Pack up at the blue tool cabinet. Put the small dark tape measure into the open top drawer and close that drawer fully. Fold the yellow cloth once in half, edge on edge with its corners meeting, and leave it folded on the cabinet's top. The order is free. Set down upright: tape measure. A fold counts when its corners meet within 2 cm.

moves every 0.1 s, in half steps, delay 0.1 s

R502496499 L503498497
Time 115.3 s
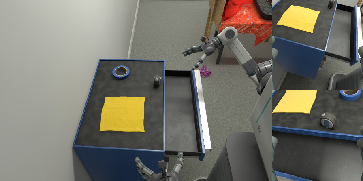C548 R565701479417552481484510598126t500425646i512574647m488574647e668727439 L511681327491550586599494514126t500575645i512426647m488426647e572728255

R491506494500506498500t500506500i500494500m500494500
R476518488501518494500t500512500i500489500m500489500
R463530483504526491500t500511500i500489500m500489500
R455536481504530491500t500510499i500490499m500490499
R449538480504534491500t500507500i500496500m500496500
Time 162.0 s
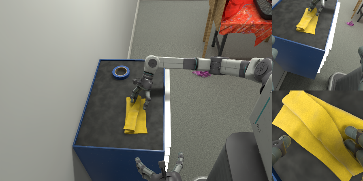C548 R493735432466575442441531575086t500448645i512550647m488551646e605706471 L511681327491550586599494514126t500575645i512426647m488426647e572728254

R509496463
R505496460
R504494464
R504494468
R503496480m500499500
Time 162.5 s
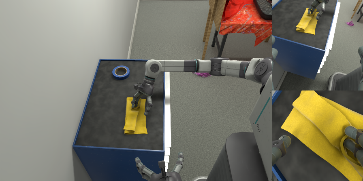C548 R494735422466575442441531575086t500448645i512550647m488551646e605708470 L511681327491550586599494514126t500575645i512426647m488426647e572728254

hold
R502496499
hold
R502494499
R508486494
R515476487
R525476483
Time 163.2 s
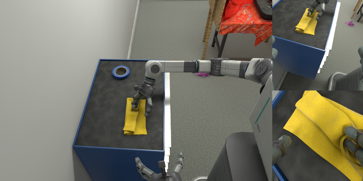C548 R495734420467574442441531575085t500448645i512550647m488551646e605708470 L511681327491550586599494514126t500575645i512426647m488426647e572728254

R529482480
R532488477
R532492477e520504503
R533496475
R533498475
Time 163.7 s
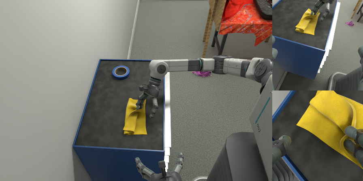C548 R502730416466575442441531575085t500448645i512550647m488551646e610707473 L511681327491550586599494514126t500575645i512426647m488426647e572728254

R530498478
R525500481
R515500487
hold
R503496497
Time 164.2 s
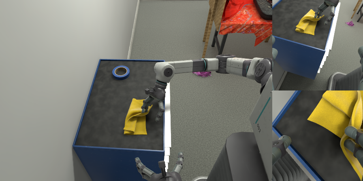C548 R508731410466575442441531575085t500448645i512550647m488551646e615706474 L511681327491550586599494514126t500575645i512426647m488426647e572728254

hold
hold
hold
R498492510500502500500
R492488523500504500500
R488484526500506500500
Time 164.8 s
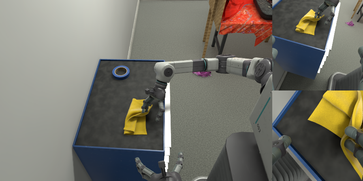C548 R508730411466574442442531575085t500448645i512550647m488551646e615706474 L511681327491550586599494514126t500575645i512426647m488426647e572728254

R484480525
R478474522
R475472521
R476474515
R481478512
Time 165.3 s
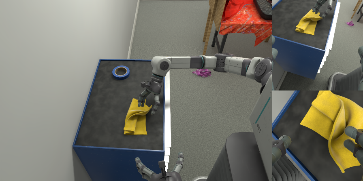C548 R502725418465574443444532576085t500448645i512550647m488550646e611704474 L511681327491550586599494514126t500575645i512426647m488426647e572728254

R490486506
hold
hold
R507498498506512501500t500506500i500495500m500494500
R511500496510522502500t500511500i500489500m500488500
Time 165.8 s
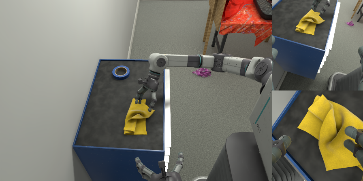C548 R500723420465574443444532576085t500448645i512550647m488550646e609704474 L511681327491550586599494514126t500575645i512426647m488426647e572728254

R516502494514528501500t500511500i500489500m500488500
R518504494516530502500t500508500i500488500m500488500
R518504494516532502500t500505500i500488500m500488500e514488510
R516504494514532501500t500506500i500488500m500488500
R515502495514532501500t500510500i500488500m500489500
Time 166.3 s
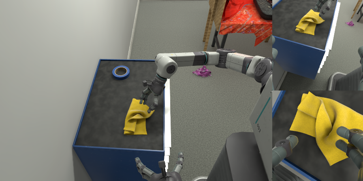C548 R503724420452580464465521591058t500460645i512536647m488535647e614700478 L511681327491550586599494514126t500575645i512426647m488426647e572728254

R516504494516532502500t500512500i500494500m500495500
R516502494516532502500t500507500i500499500m500499500
R516502494516532502500t500508498i500492498m500492498
R516502494516532500500t500501500i500498500m500498500
R515504495516532500500t500505499i500495499m500496499
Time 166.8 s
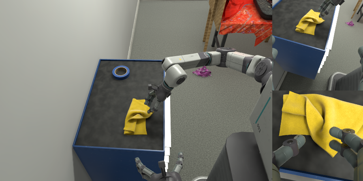C548 R506726419444582491494507600036t500472645i512526647m488525646e613699478 L511681327491550586599494514126t500575645i512426647m488426647e572728254

R515504495516532502500t500516495i500488496m500489497
R514504493516532502500t500501500i500499500m500500501
R514504493514532501500t500497502i500504501m500503501
R514504495514532501500m500507502e459516474
R506514499514528501500e461504482
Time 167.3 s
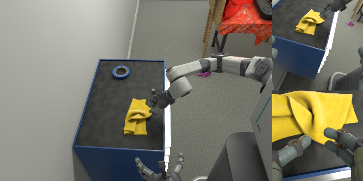C548 R510728419445581520524493597024t500479644i512519645m488520646e605704473 L511681327491550586599494514126t500575645i512426647m488426647e572728254

R497526505512522501500e467494490
R487536511506512499500e482488498
R482540514e496494501
R487536511
R492530506500500500500
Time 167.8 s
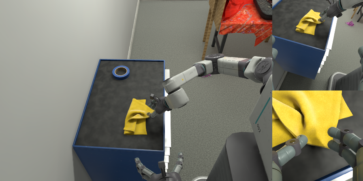C548 R507736421449579535539485591032t500475646i512524646m488524646e599703471 L511681327491550586599494514126t500575645i512426647m488426647e572728254

R495524503
R498520501
R500510500
hold
hold
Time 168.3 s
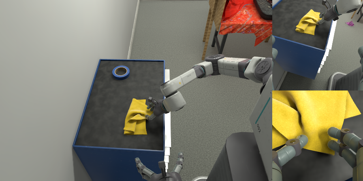C548 R506742422449579535540485591031t500476645i512524646m488524646e600704471 L511681327491550586599494514126t500575645i512426647m488426647e572728254

Rt500502500i500498500m500497500
Rt500505500i500496500m500495500
hold
Rt500504500i500496500m500495500
Rt500504500i500496500m500495500
Rt500504500i500496500m500495500
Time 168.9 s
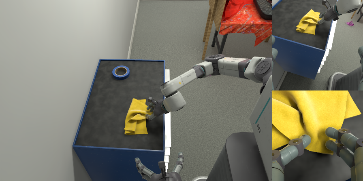C548 R506742422449579535539485591022t500481645i512519646m488520647e600704471 L511681327491550586599494514126t500575645i512426647m488426647e572728254

Rt500504500i500496500m500495500
Rt500504500i500496500m500495500
Rt500504500i500496500m500494500
Rt500504500i500496500
Rt500504500i500495500m500494499
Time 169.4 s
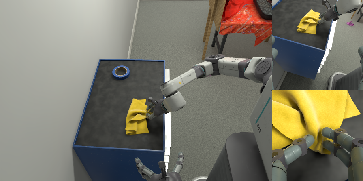C548 R506742422449579535540485591011t500487645i512514646m488515647e600704471 L511681327491550586599494514126t500575645i512426647m488426647e572728254

Rt500504500m500494499
Rt500504500i500495500m500494499
Rt500504500i500495500m500494500
Rt500505500i500495500m500498500
Rt500505500i500495500m500500499
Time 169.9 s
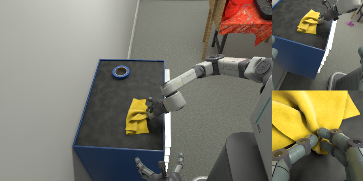C548 R506742423449579535540485591000t500492645i512507647m488511647e600704471 L511681327491550586599494514126t500575645i512426647m488426647e572728254

Rt500505500i500495500m500500499
Rt500505500i500495500
Rt500507496i500495497m500494498
Rt500519489i500485492m500483494
Rt500529480i500477486m500474488
Rt500530478i500475485m500473486
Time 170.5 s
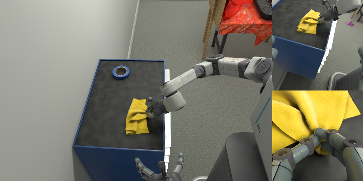C548 R506742422449579535540485591000t500497645i512503646m488511646e600704471 L511681327491550586599494514126t500575645i512426647m488426647e572728254

R502498499i500477486m500474487
R500484500502494499500t500527480
R493466502505486497500
R484456508506480499500
R476458513504476501500
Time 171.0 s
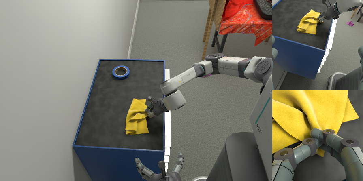C548 R505739423449579534535483592000t500501643i512497644m488509646e600702472 L511681327491550586599494514126t500575645i512426647m488426647e572728254

R477468511502478500500
R484478508502484500500
R491486504
hold
hold
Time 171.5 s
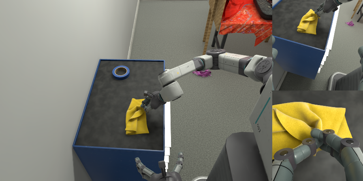C548 R500732426444578528520480596000t500501643i512497644m488509646e600698475 L511681327491550586599494514126t500575645i512426647m488426647e572728254

hold
hold
hold
hold
R500496500500498500500
R488488505500488500500
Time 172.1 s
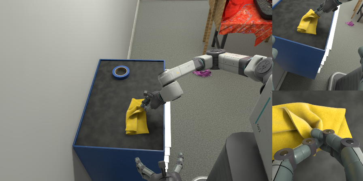C548 R499732425443578527520480596000t500501643i512497644m488509646e600698475 L511681327491550586599494514126t500575645i512426647m488426647e572728254

R474478512501478502500
R463470516501472502500
R457468518500470502500
R453472517500470502500
R452480513500470502500
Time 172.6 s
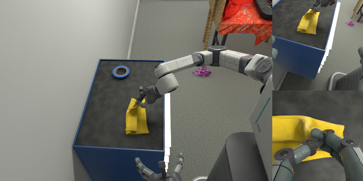C548 R491727429438577516501480598000t500501643i512497644m488508645e601693477 L511681327491550586599494514126t500575645i512426647m488426647e572728254

R451486509500472502500
R452488505500474502500
R460492503500480500500
R473494502500486500500
R485496501500492502500t500519485m500484491
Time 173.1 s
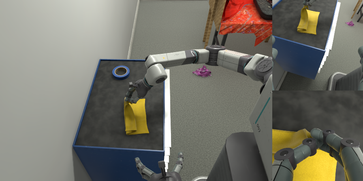C548 R478724431436577501477480595000t500507640i512496643m488501642e597692476 L511681327491550586599494514126t500575645i512426647m488426647e572728254

Rt500516487i500485491m500488493
Rt500516488m500488494
Rt500485507i500510505m500510506
hold
hold
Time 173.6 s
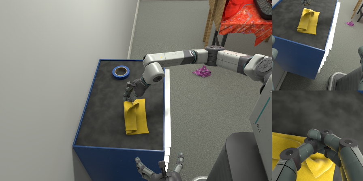C548 R476724432435576498474480594000t500509639i512494643m488499643e597693476 L511681327491550586599494514126t500575645i512426647m488426647e572728254

Rm500507503
Ri500508503m500508503
hold
Rt500487505i500509503
Rm500509503
R502496499
Rt500487506i500510504m500510504
Rt500486506
Rm500511504
Ri500511504
Rt500486505m500512504
hold
Rt500485506
Rt500485506i500512505m500513505
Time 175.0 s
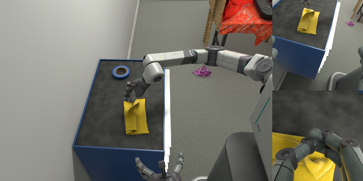C548 R476724432435576498474480594000t500505638i512496643m488498642e597693476 L511681327491550586599494514126t500575645i512426647m488426647e572728254

Ri500513505
Rm500514505
Rt500485506m500514506
hold
Rt500484505
Rt500485505i500513505m500514506
Rt500486505i500512505m500514506
Rt500488505i500512506m500513506
Rt500487505i500513506m500515506
R502498492495498497500t500475507i500526508m500526508
R501500488491494494500t500456508i500539509m500542509
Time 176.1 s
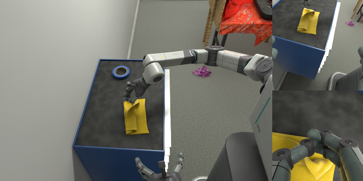C548 R476724432436576498474481595000t500503637i512493642m488496641e597693476 L511681327491550586599494514126t500575645i512426647m488426647e572728254

R499500487489494493500t500450507i500554508m500556508
R499500487487494493500t500446506i500553509
R497500485487494493500t500471499i500532500m500528499
R497500485485492492500t500488499i500515497m500510498
R498500483485492492500t500497500
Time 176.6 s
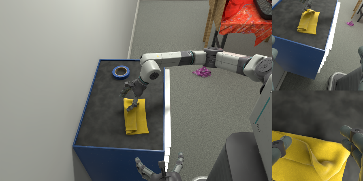C548 R475725428441580485467494594083t500448644i512545649m488549649e595694474 L511681327491550586599494514126t500575645i512426647m488426647e572728254

R500502484485492492500t500501501i500503498m500500499
R500502484485492492500t500502501i500500499m500499499
R498502483483492492500
R498502483485492492500t500502501
R498502483485492492500i500499500m500499500
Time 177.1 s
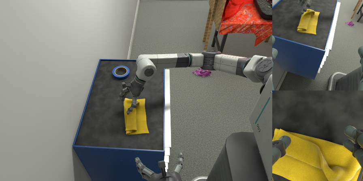C548 R474726423449580469460510591084t500448645i512549647m488550647e592696471 L511681327491550586599494514126t500575645i512426647m488426647e572728254

R498502483485494492500
R497502485485494492500t500501500
R500502484485492494500
R500500484485492494500t500501500i500499499m500499499
R499502485485494492500t500501500
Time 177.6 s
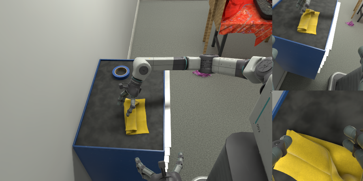C548 R474728419457578455455525586082t500450645i512549647m488549647e589699468 L511681327491550586599494514126t500575645i512426647m488426647e572728254

R499502485487494493500
R499500487491494496500
R498500489493496496500
R502500492493498496500
R501498494495498497500
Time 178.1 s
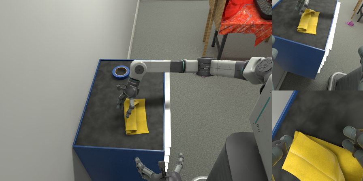C548 R473729416464575445453536580081t500451645i512548646m488548646e586701464 L511681327491550586599494514126t500575645i512426647m488426647e572728254

R501498496
hold
hold
hold
R512512503
R519524505
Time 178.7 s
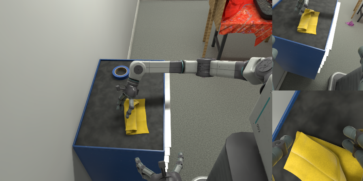C548 R473729415465574443453538579081t500451645i512548646m488548646e585701463 L511681327491550586599494514126t500575645i512426647m488426647e572728254

R524524502
R527514498
R530506497e519512505
R529498492
R529494490
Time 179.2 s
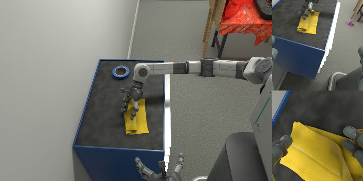C548 R479734416465574443453538579081t500451645i512548646m488548646e591704466 L511681327491550586599494514126t500575645i512426647m488426647e572728254

R529488490
R531484491
R529482489
R531482489
R534484488
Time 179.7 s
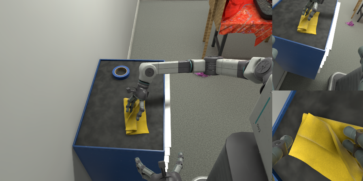C548 R486732413465574443453538580081t500451645i512548646m488548646e597704469 L511681327491550586599494514126t500575645i512426647m488426647e572728254

R536486488
R536490488
R535496490
R533500489
R530504493
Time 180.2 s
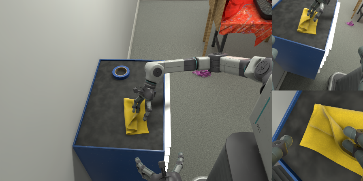C548 R495729410465574443453538580081t500451645i512548646m488548646e604702473 L511681327491550586599494514126t500575645i512426647m488426647e572728254

R527504492
R518502494
hold
hold
hold
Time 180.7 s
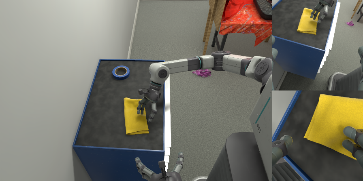C548 R500731409465574443453538579081t500451645i512548646m488548646e608701475 L511681327491550586599494514126t500575645i512426647m488426647e572728254

hold
R502494509507502506500t500505500i500494500m500494500
R501494521513504513500t500510500i500488500m500488500
R501492529517506516500t500511500i500487500m500487500
R503492532518508519500t500509500i500488500m500488500
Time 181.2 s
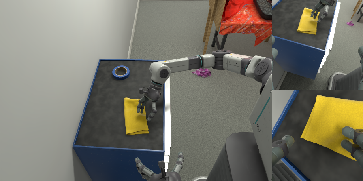C548 R500730412461575447452532582072t500455645i512543646m488544646e610700477 L511681327491550586599494514126t500575645i512426647m488426647e572728254

R503494532518508519500t500510500i500488500m500488500
R501494531518508519500t500511500i500488500m500488500
R498494533520510519500t500512500i500494500m500490500
R500494533520508521500t500505500i500495500m500495500
R503494532520508521500t500505500i500497500m500497500
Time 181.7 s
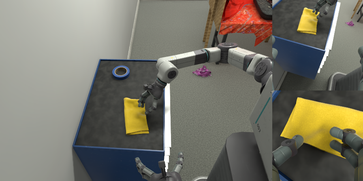C548 R499729421444575465456509589038t500471645i512526646m488526646e617692482 L511681327491550586599494514126t500575645i512426647m488426647e572728254

R501494531520508519500t500507498i500494499m500495499
R499498529518508519500t500502500i500499500m500499500
R498504524515506516500t500507498i500495499m500494499
R496516516512504511500t500498501i500501501m500502501
R492524508507504506500
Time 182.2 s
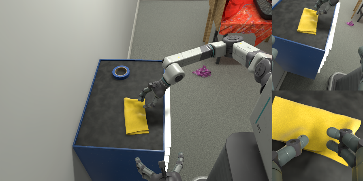C548 R499730430430569481462486592027t500477645i512522646m488521646e623685485 L511681327491550586599494514126t500575645i512426647m488426647e572728254

R491530502503502503500t500497501m500503501
R492530498
R495526497
R497522497
R499518496
